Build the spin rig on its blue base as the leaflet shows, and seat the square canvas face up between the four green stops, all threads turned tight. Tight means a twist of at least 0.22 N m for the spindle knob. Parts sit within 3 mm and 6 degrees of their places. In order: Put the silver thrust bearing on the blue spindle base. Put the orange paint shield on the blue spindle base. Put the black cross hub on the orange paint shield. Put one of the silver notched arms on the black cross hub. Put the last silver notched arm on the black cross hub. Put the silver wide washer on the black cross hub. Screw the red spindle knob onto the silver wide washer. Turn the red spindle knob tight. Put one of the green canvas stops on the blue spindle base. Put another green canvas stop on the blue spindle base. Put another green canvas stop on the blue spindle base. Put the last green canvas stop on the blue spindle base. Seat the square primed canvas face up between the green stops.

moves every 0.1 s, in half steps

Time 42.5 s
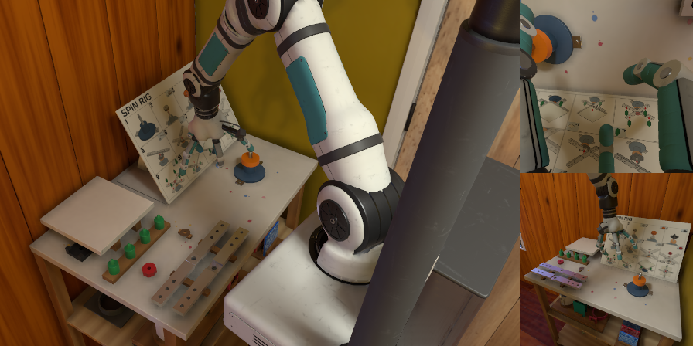C540 R480699506510598515402512487150t500395640i540487646m561583640r476534647l403469640e516565439

R411494403512490491500
R412498401512490491500
R411502403512488489500t500501500
R410506405512488489500
R409512409512490491500
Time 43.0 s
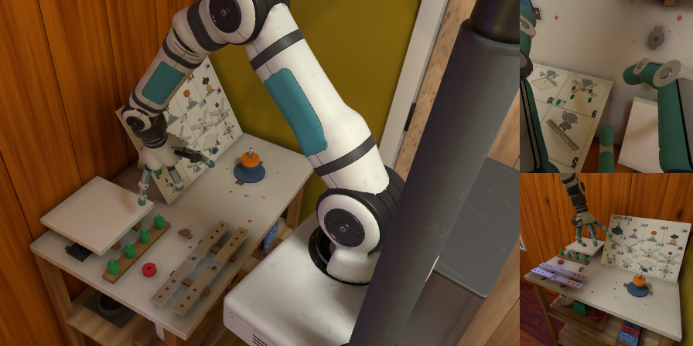C540 R456699481517594528405523479149t500397640i540487646m561583640r476534647l403469640e501564424

R406516410512490491500
R405520414510490491500t500499500
R404524416510490491500
R402528421510490491500
R399532425510490489500
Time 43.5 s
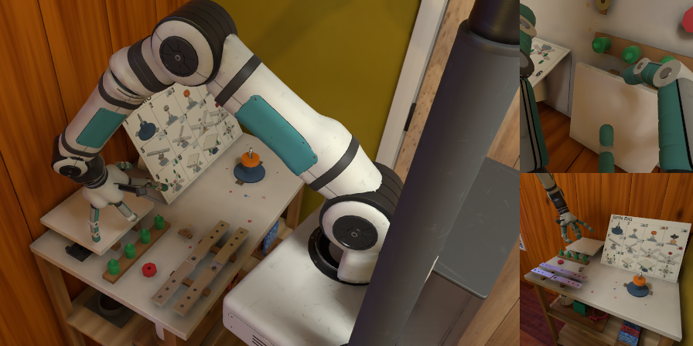C540 R433705460522590538409533474150t500396639i540487646m561583640r476534647l403469640e484576410

R397534430510490491500
R400536435510490491500
R410534448509492493500
R423534458506494494500
R443532474506496496500
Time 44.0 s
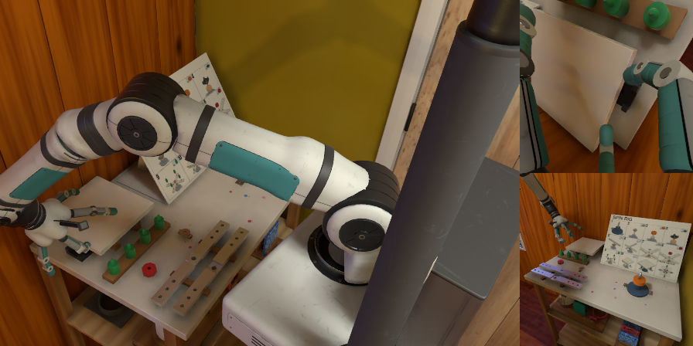C540 R405715442527583548415545471150t500396640i540487646m561583640r476534647l403469640e469600400

R463532485503496497500
R485532501
R502530511
R507518511
hold
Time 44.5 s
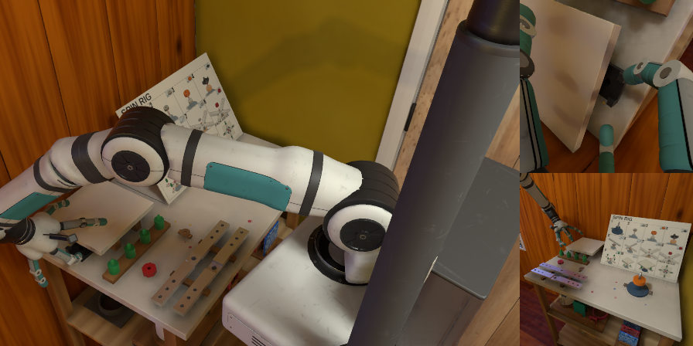C540 R401723442528582550417547470150t500396640i540487646m561583640r476534647l403469640e466612399

hold
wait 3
R504496501
R505496504
hold
hold
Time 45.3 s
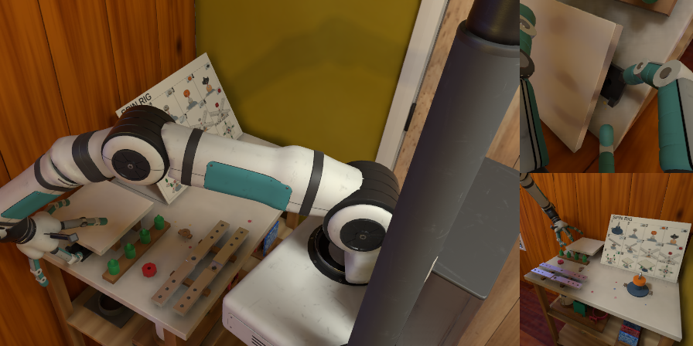C540 R401723442528582550417546470150t500396640i540487646m561583640r476534647l403469640e466611399

R503498499
hold
R504504506
R509514518502500501500
R514522526
R516524527500502500500
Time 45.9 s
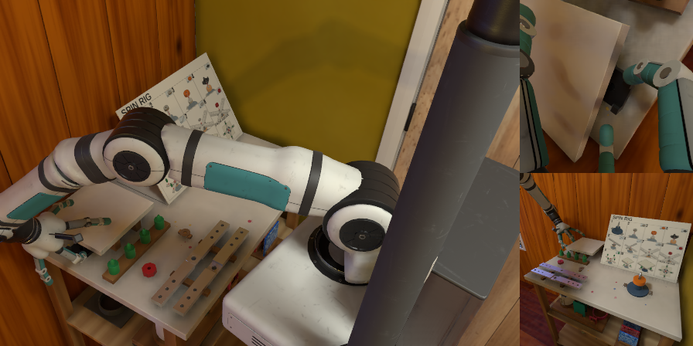C540 R402726446528582551417547471150t500396640i540487646m561583640r476534647l403469640e466613401

R517524525
R514526522
R512524519
R513520517
R511512512
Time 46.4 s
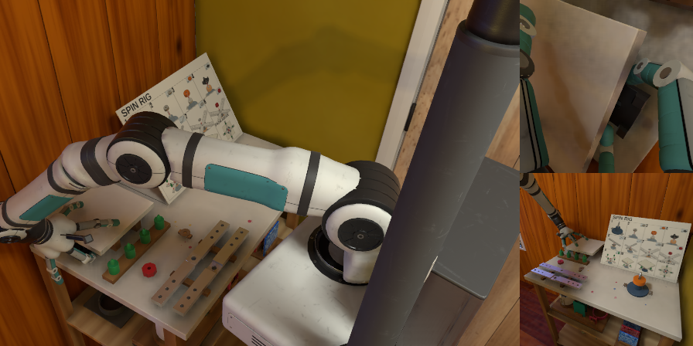C540 R405733451528582550416547471150t500396640i540487646m561583640r476534647l403469640e466617404

hold
hold
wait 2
Ri493502501r499502500
Ri494502502r503497500
Ri494502502r504495502
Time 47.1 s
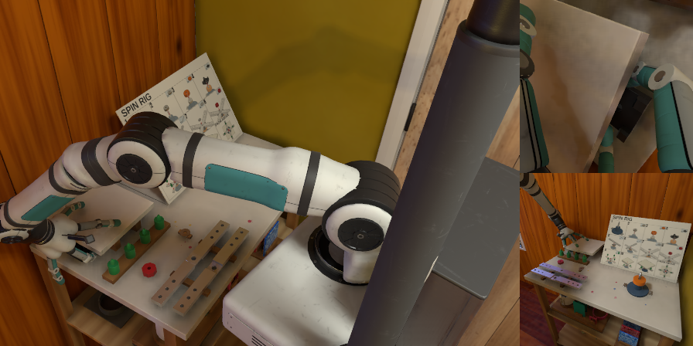C540 R405733452528582550416547471149t500396640i535488648m561583640r476532646l403469640e466618404

Ri494503501
Ri495503501
Ri495504501
Ri495505501
Ri495505501
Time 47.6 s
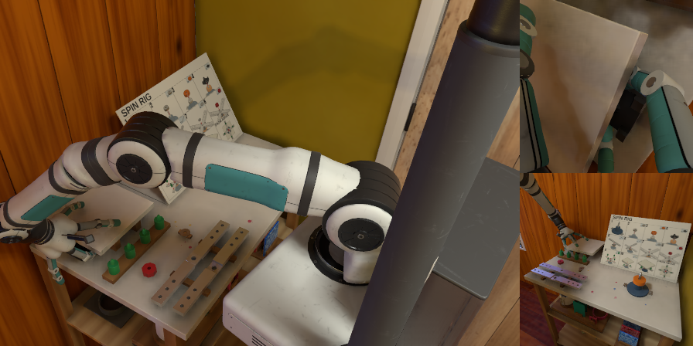C540 R405733451528582550416547471147t500396640i531489650m561583640r477530649l403469640e466617404

Ri495506501
Rt500499500i495507501
hold
Ri494509500
R503504503501500503500i494509498
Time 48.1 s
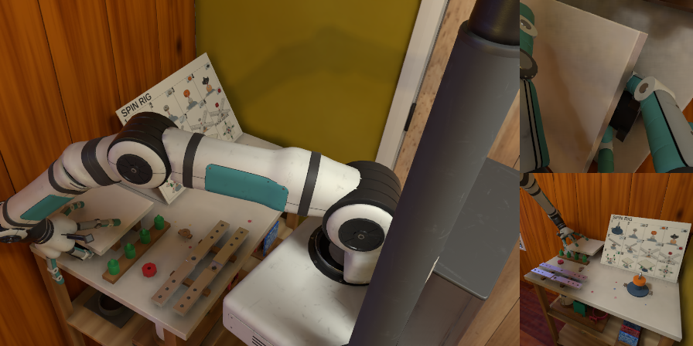C540 R405733451529582550417547471149t500395639i528490653m561583640r476531649l403469640e466618404

hold
Ri496509498r504496498
Ri497509499r505495498
Ri498509499
R496502492
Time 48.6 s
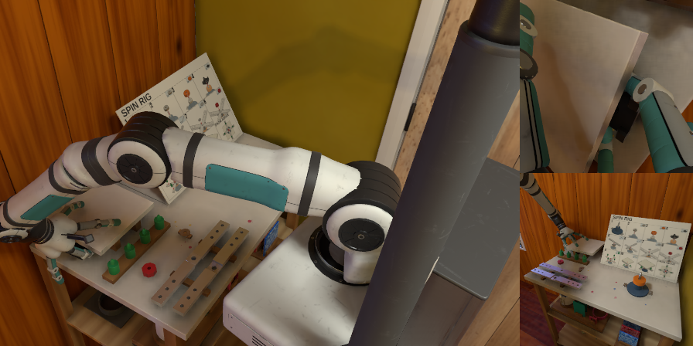C540 R405733451528582550416547471149t500395640i527490653m561583640r475532649l403469640e466618404

R486500472
R477494456
R477484452
R480470459i496507498r505494498
R488454475i493504498
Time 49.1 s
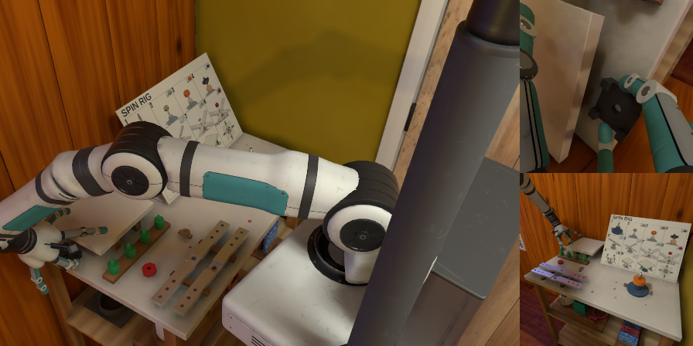C540 R399729441528582550416546471149t500395640i530495653m561583640r475531649l403469640e465619399

R496444488r505496499
R504438499i491504498r506497499
R516436510
R527442520
R543446534
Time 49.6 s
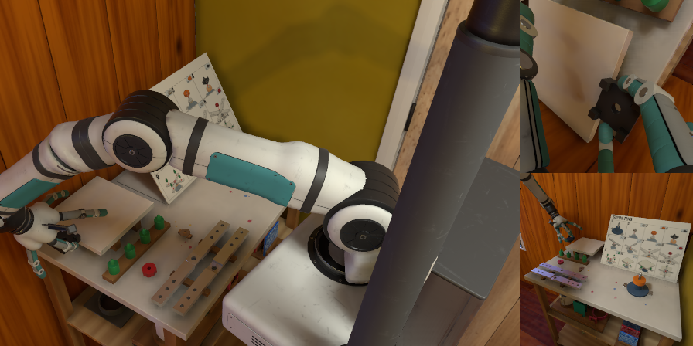C540 R402714443528582550416546471150t500395640i529495654m561583640r475532649l403469640e467604399

R561444551
R577442565500500500500
R585446572
R590454576
R592462577
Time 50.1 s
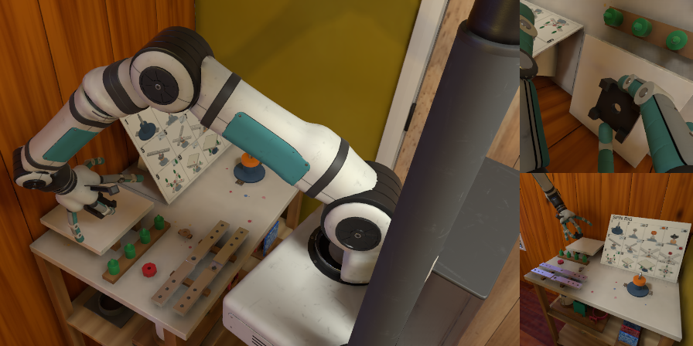C540 R421702459527582550416546471150t500395640i529495654m561583640r475532649l403469640e478583407

R593470579
R595478580
R597486580
R597492580502498501500
R597498580
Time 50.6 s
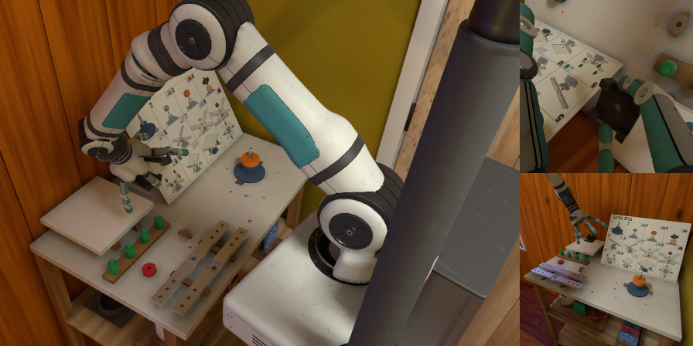C540 R448697483526582551416545470150t500395640i529495654m561583640r475532649l403469640e491571418

R597502580501500498500
R595506580
R595510580
R597512580
R597512580
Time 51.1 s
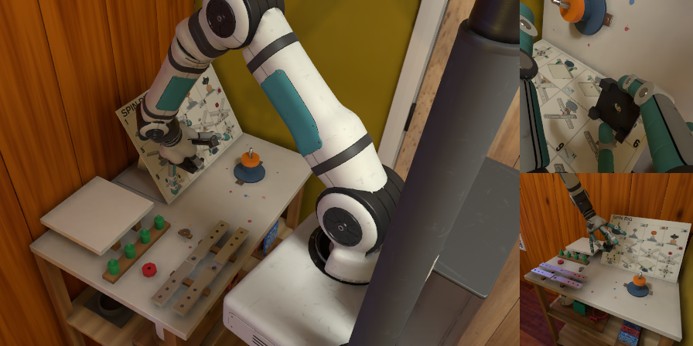C540 R473700505527582551416546470150t500395640i529495654m561583640r475532649l403469640e502568430

R595512580
R595510580502498501500
R595508580
R596506578
R589502573
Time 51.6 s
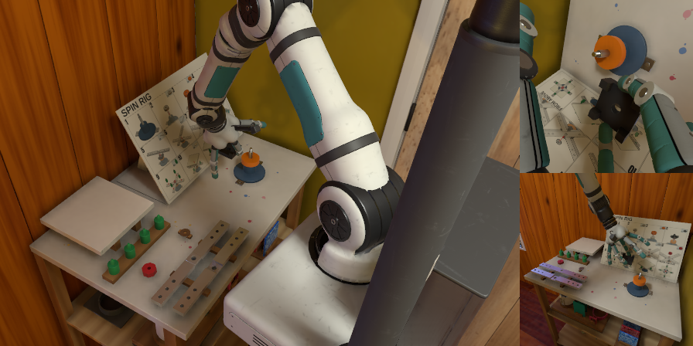C540 R497703526526582551417546470150t500395640i529495654m561583640r475532649l403469640e513569442

R576498562
R559500548
R544504537
R529510525
R515518512500500500500
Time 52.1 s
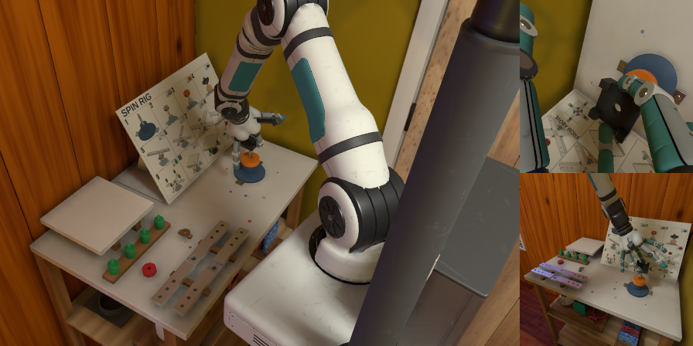C540 R509704537526582551417546470150t500395640i529495654m561583640r475532649l403469640e521572449

R508518503
R503510499
R501500498
hold
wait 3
R499498497
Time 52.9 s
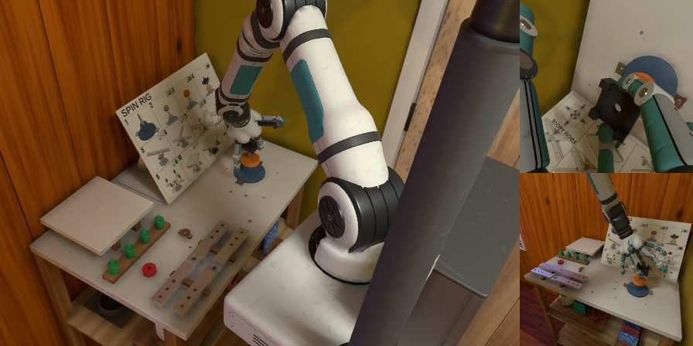C540 R510707537526582551417546470150t500395640i529495654m561583640r475532649l403469640e521574451

hold
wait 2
R503498497
R506500494501498498500
R508504494501496498500
R508506496
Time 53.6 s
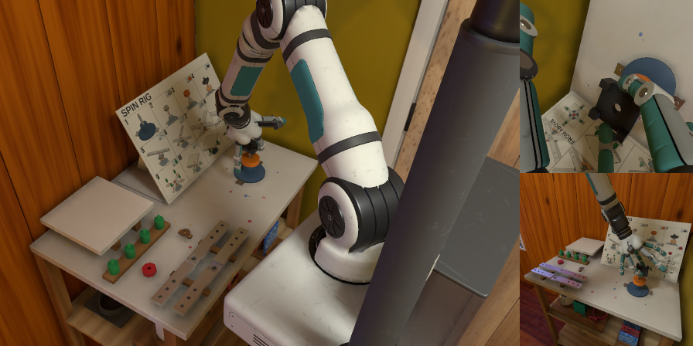C540 R511707537526581552417547468150t500395640i529495654m561583640r475532649l403469640e521574451

R505510498
R503512497
R501510498
R501510498
R501510498
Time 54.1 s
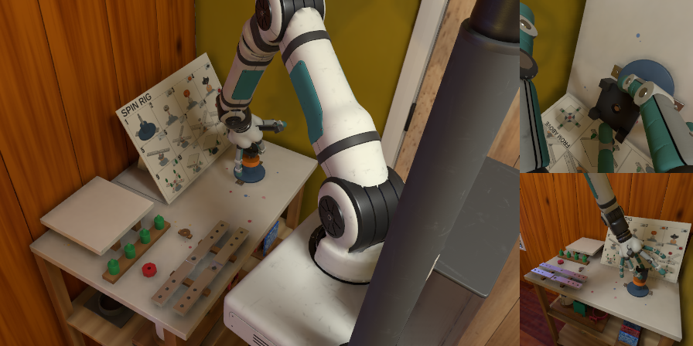C540 R511711537526582552418547468150t500395640i529495654m561583640r475532649l403469640e520575452

R501508498
R501510498
R500514500
R502514501
R503496499
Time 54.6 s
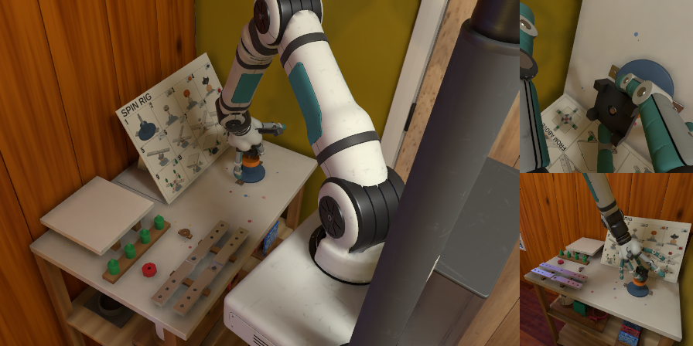C540 R511713537526581552418547468150t500395640i527492654m561583640r474532649l403469640e520577453

Ri494507498
Ri493507498
hold
hold
Ri491505497
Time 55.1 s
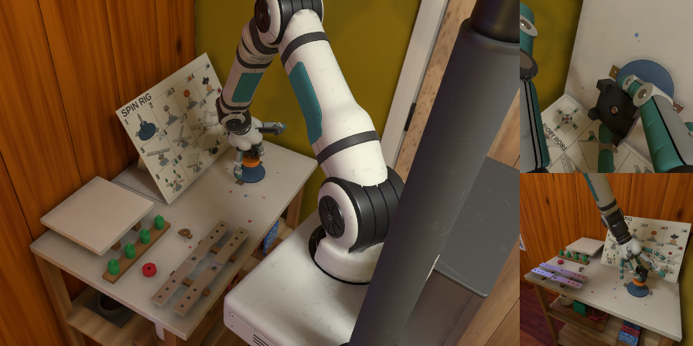C540 R511712537526581552418547468150t500395640i529495654m561583640r475533649l403469640e520577453

R503496499
R503492499
R501488498
hold
hold
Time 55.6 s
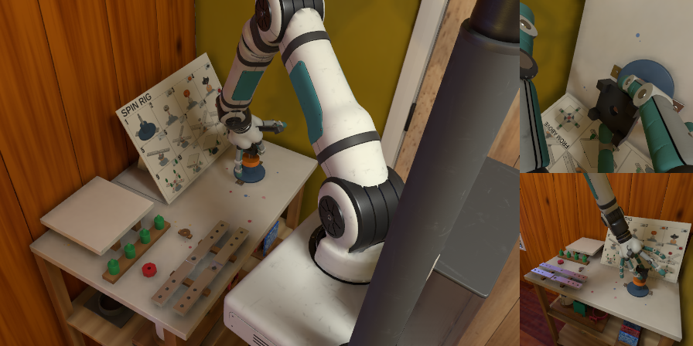C540 R511711537526581552418547468150t500395640i529495654m561583640r475533649l403469640e520576452

hold
R503500497503500497500
R503502492514502490500
R501504490521504488500
R501504492515502493500
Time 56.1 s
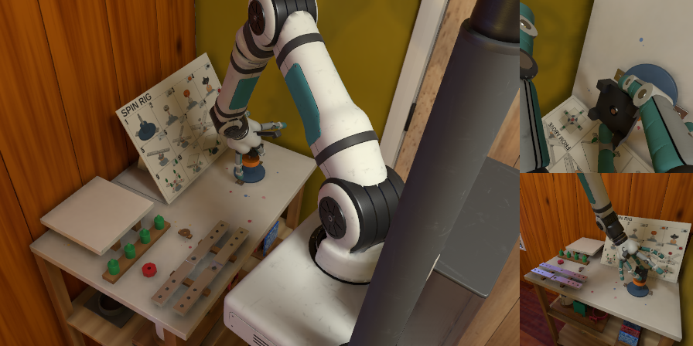C540 R511712536532574559420554474150t500395640i529495654m561583640r475533649l403469640e517577452

hold
R503500499
hold
R503502499
hold
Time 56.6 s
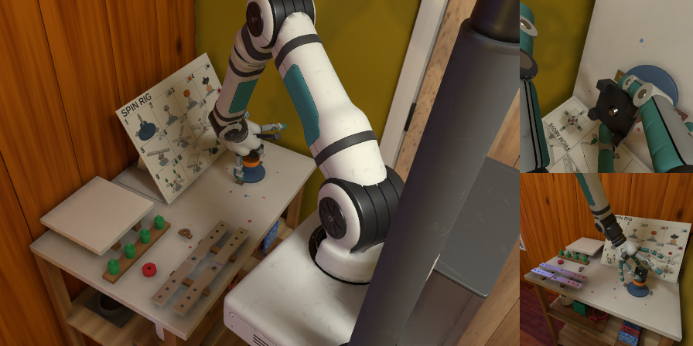C540 R512712536532574560420555475150t500395640i529495654m561583640r475533649l403469640e517578452

R502502501
hold
hold
R500500500
R501502498
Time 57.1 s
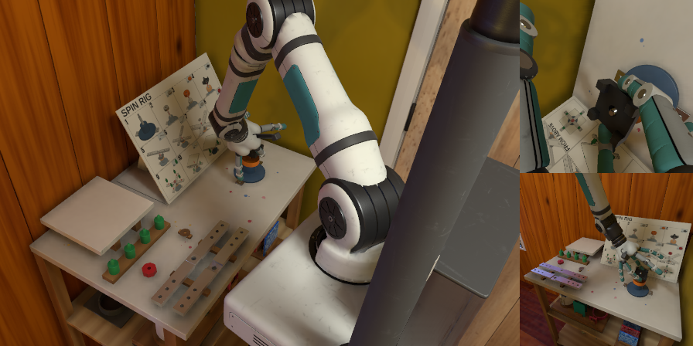C540 R512712536532574560420555475150t500395640i529495654m561583640r474532649l403469640e517579452

R501506498
R503508497
R503508499
R503508499
R503510499
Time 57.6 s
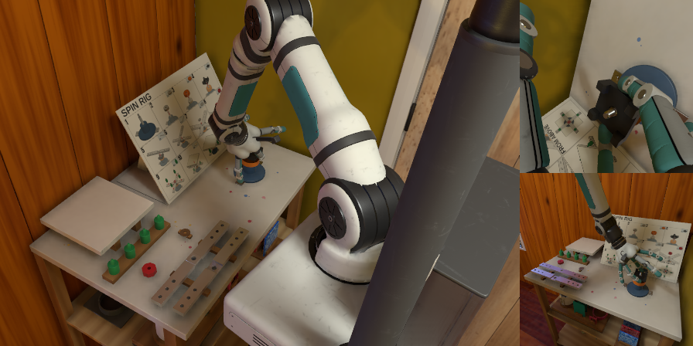C540 R512715536532574559420555475151t500395640i528496654m561583640r474533650l403469640e516580453

R503510499
R501510498
R501510496
hold
R503500499
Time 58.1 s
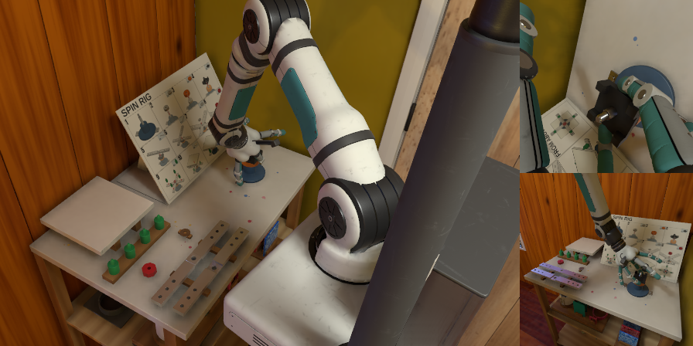C540 R512718536532574560420555475151t500395640i528496654m561583640r474533650l403469640e515582454

hold
hold
Ri507497500r498506498
Ri505494500r499507498
Ri504492500r500508498
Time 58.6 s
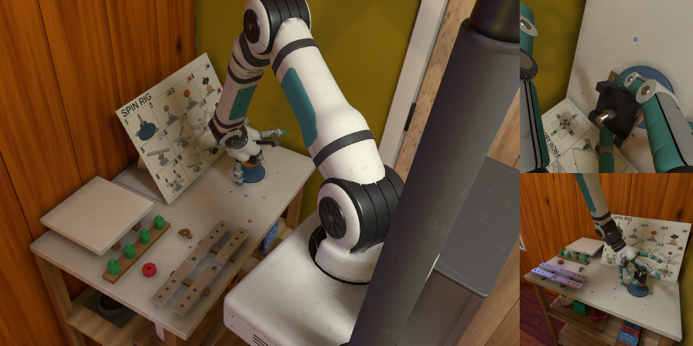C540 R512718536532574559420555475154t500395640i532492654m561583640r473538648l403469640e516582454

Ri505495500r500504498
Ri506497499r500498498
Ri506499499r500496499
Rt500501500i506498499
Ri506498499
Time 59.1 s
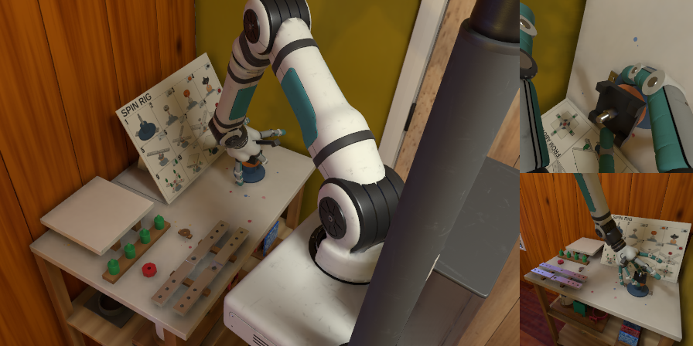C540 R512717536532574559420555475153t500396640i539488653m561583640r473537646l403469640e516582454

Ri506498499
Rt500501500i506498498
Ri506498498
Ri506498498
Ri503499498
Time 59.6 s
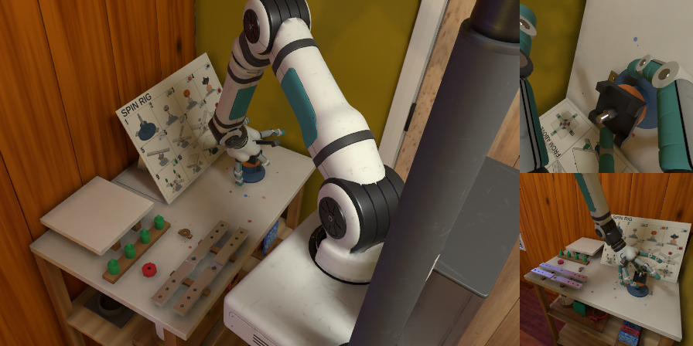C540 R512717536532574559420555475152t500397640i547485650m561583640r474537646l403469640e516582454

Ri500500498
R499488496i497500498
R495464485i496501498
R491442478
R490432475i498501499
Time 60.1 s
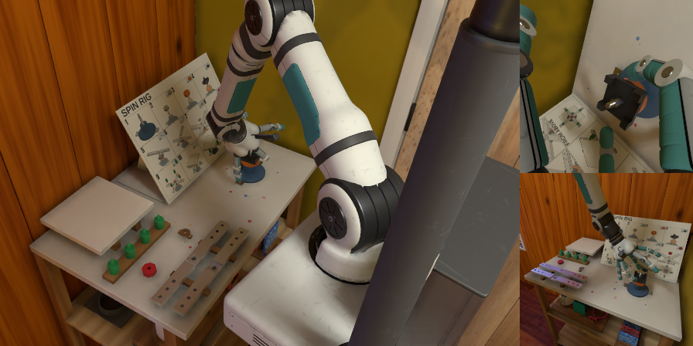C540 R510711533532574560420555475152t500397640i544486647m561583640r474537646l403469640e516577451

R490444480
R495470490
R499492497500502500500
hold
R503498499
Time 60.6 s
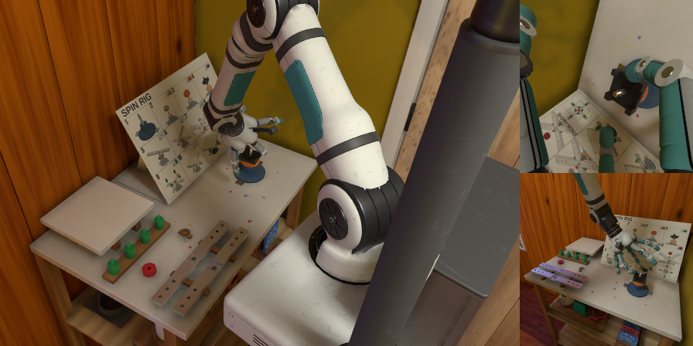C540 R509704531532574559420555475152t500397640i543486647m561583640r474537646l403469640e517571447

Ri502499500r499500501l499500500
Rt500503502i516495502m498498502r494508503l496498498
Rt500507504i537488500m495494504r485520504l493498496
Rt500511506i559481487m493491505r481527501l488496492
Rt500510505i553483481m494492505r482525498
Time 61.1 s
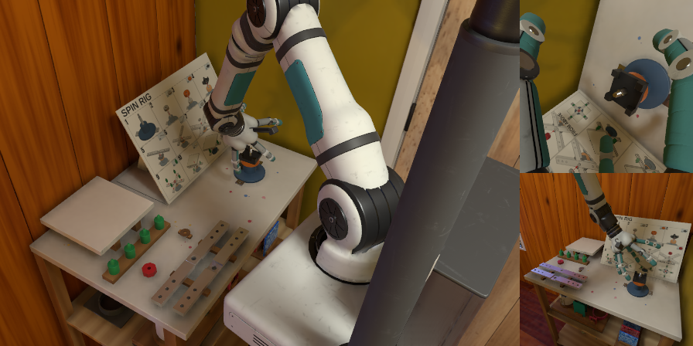C540 R509704531532574559420555475158t500406645i589471644m555576644r457559650l393465634e517571447

Ri532489484r487518496l492497493
Ri514495489
Ri505498495
hold
R498500487499502504500t500503500i503499497m498497500r501498500
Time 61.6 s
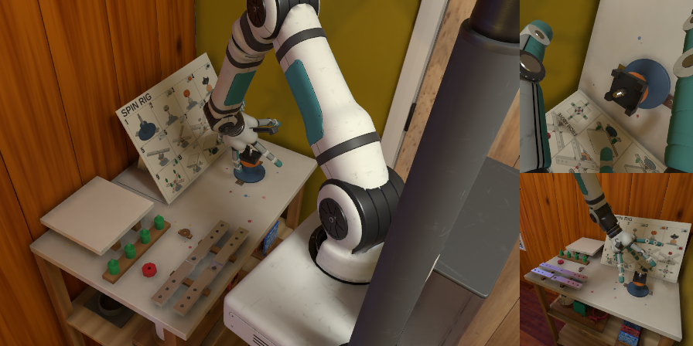C540 R509704531532574559420555476158t500410647i609464633m553573647r448572647l388463629e517571447

R493504459496508511500t500507500m496494500r504495500
R487508428493516519500t500509500m495492500r505492500
R482514400489524526500t500510500m494492500r506492500
R479516385486528529500t500509500m494492500r506492500
R477518378486530529500t500507500m494492500r506492500
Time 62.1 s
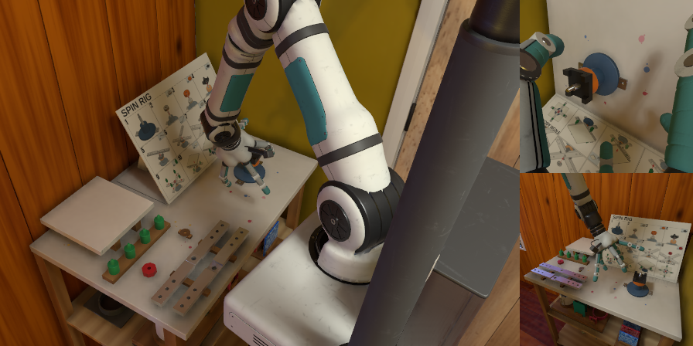C540 R504707507526584547407535488135t500424647i610464632m544561647r456560647l387463629e516565440

R478518376484530528500t500506500m494492500r506491500
R478518376482532528500t500506500m494492500r506491500
R477518378483534526500t500506500m494492500r506491500
R477520378481534525500t500507500m494491500r507491500
R476520379479534522500t500508500m494491500r507491500
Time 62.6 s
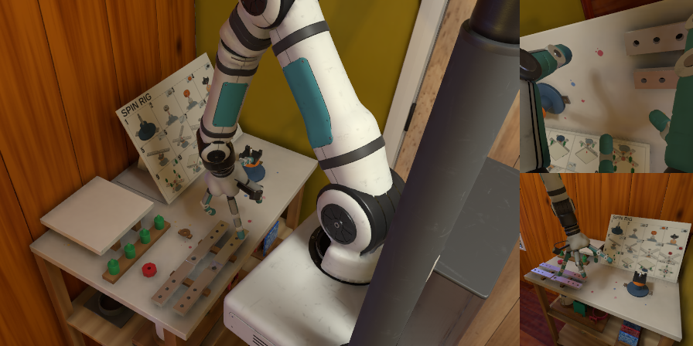C540 R498713474517595527402513514107t500434647i610464632m535549647r466547647l387463629e514559430

R479520385480532521500t500508500m494491500r507491500
R482520399483528517500t500508500m493491500r507491500
R488520420487524514500t500508500m493491500r506492500
R492524444488516509500t500508500m497496500r503496500
R496530469492508506500t500509500m497496500r502497500
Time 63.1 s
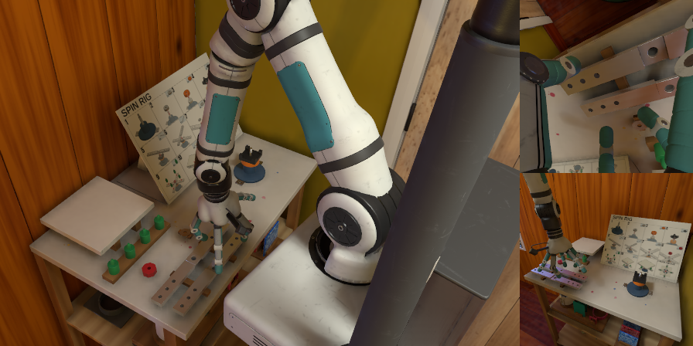C540 R494719453510599513406505534081t500447647i610464632m527538647r473537647l387463629e510559425

R500528487t500510500
R501514496t500502499m497496499r502497499
Rt500509498i501500499m494491498r506492498l502501503
Rt500503500i503499497m499499500r500499500l499500500
Rt500503500i503499497m499499500r501499500l500500501
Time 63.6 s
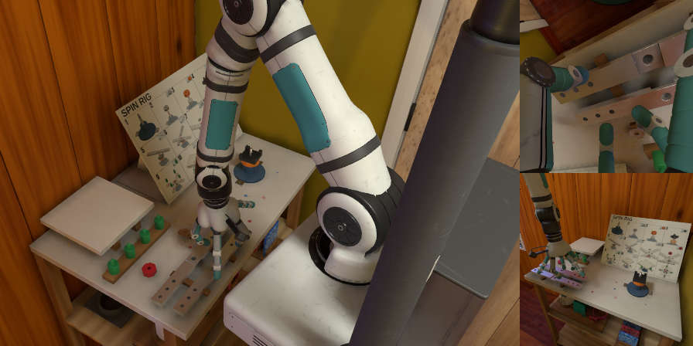C540 R493721452509599512406504534064t500457646i609464633m523531646r477531646l388463630e508561427

Rt500500501m502504501r497504501l500500499
Ri504499496
R504500501l499500499
Rm501501500
R502500501
